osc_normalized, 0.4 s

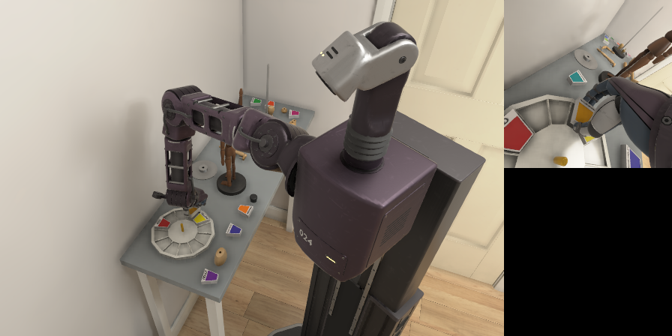R 90 -526 46, 6 -9 -99, -86 -51 0, 37, tips 13 13 104, 20 63 105, 6 63 105, -8 36 47, -18 35 43. Base. Camera 493 254 1042, -46 -56 -69, -77 64 0

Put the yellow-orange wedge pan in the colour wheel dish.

[-0.007, -0.001, -0.092, 0.000, 0.000, 0.000, 0.45, 0.000, 0.000, 0.000, 0.000, 0.000, 0.000, 0.000, 0.000, 0.000, 0.000, 0.000, 0.000, 0.000, 0.000, 0.000, 0.000, 0.000, 0.000]
